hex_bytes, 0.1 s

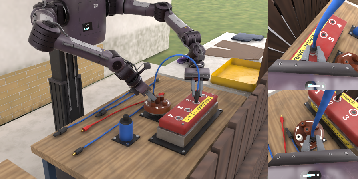R 87 563 1147, 61 74 28, 41 0 -91, 17. L 289 533 1120, -7 73 -68, -99 0 10, 20. Base. Camera 1534, 0 42 91, 100 -1 0

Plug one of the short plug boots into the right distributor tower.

7D77FE827800800800FFF7C580783E800800800FEE800800800
